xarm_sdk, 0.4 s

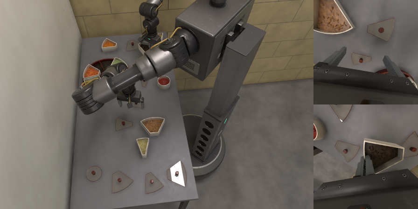R 439 -32 113, 0 0 -100, 100 9 0, 3. L 253 365 106, 0 0 -100, 85 52 0, 110. Base. Camera -325 845 1257, 35 -42 -84, -77 -63 0
right.set_servo_cartesian([439.1, -31.8, 113.4, 180.0, 0.0, 95.1])
right.set_gripper_position(24)
left.set_servo_cartesian([253.0, 364.5, 106.0, 180.0, 0.0, 121.5])
left.set_gripper_position(849)
base.move(0.0, 0.0, 0.0)

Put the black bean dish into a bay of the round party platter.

right.set_servo_cartesian([439.2, -31.6, 113.7, 179.9, 0.0, 95.1])
right.set_gripper_position(2)
left.set_servo_cartesian([253.4, 364.6, 105.8, 180.0, -0.1, 121.5])
left.set_gripper_position(850)
base.move(3.3, 0.0, 1.8)
